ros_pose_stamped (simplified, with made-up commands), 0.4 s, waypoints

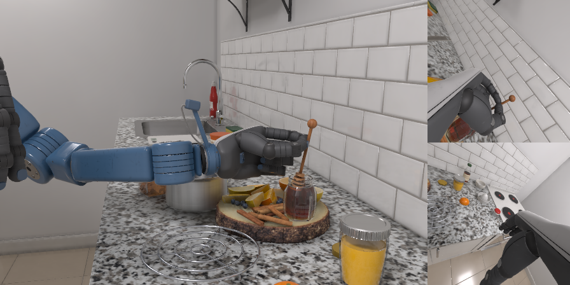R 759 69 240, 0 0 -100, 100 0 0, 136, tips 21 -15 175, 30 148 177, 6 149 178, -18 150 173, -40 147 146. L 986 605 188, 97 23 3, 23 -97 -1, 0, tips 24 -56 155, 27 -76 156, 9 -64 89, -15 -61 79, -31 -60 72. Camera 1264 -163 355, -54 82 -20, 83 55 0
right_pose: {position: {x: 0.7595, y: 0.0692, z: 0.2399}, orientation: {x: 0.707, y: 0.707, z: -0.001, w: 0.000}}
right_gripper: {position: 0.1363}
right_thumb: {thumb_x: 0.0212, thumb_y: -0.0155, thumb_z: 0.1753}
right_index: {index_x: 0.0299, index_y: 0.1484, index_z: 0.1770}
right_middle: {middle_x: 0.0056, middle_y: 0.1491, middle_z: 0.1780}
right_ring: {ring_x: -0.0178, ring_y: 0.1497, ring_z: 0.1727}
right_little: {little_x: -0.0399, little_y: 0.1470, little_z: 0.1459}
left_pose: {position: {x: 0.9862, y: 0.6050, z: 0.1885}, orientation: {x: -0.694, y: -0.079, z: -0.711, w: 0.087}}
left_gripper: {position: 0.0000}
left_thumb: {thumb_x: 0.0236, thumb_y: -0.0559, thumb_z: 0.1545}
left_index: {index_x: 0.0270, index_y: -0.0760, index_z: 0.1563}
left_middle: {middle_x: 0.0090, middle_y: -0.0636, middle_z: 0.0888}
left_ring: {ring_x: -0.0147, ring_y: -0.0611, ring_z: 0.0793}
left_little: {little_x: -0.0313, little_y: -0.0600, little_z: 0.0722}

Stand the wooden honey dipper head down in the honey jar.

right_pose: {position: {x: 0.7603, y: 0.0686, z: 0.2394}, orientation: {x: 0.707, y: 0.707, z: -0.001, w: 0.000}}
left_pose: {position: {x: 0.9839, y: 0.6051, z: 0.1526}, orientation: {x: -0.693, y: -0.080, z: -0.711, w: 0.087}}
left_thumb: {thumb_x: 0.0232, thumb_y: -0.0614, thumb_z: 0.1520}
left_index: {index_x: 0.0283, index_y: -0.0682, index_z: 0.1514}
left_middle: {middle_x: 0.0090, middle_y: -0.0637, middle_z: 0.0888}
left_ring: {ring_x: -0.0151, ring_y: -0.0617, ring_z: 0.0790}
left_little: {little_x: -0.0304, little_y: -0.0596, little_z: 0.0726}
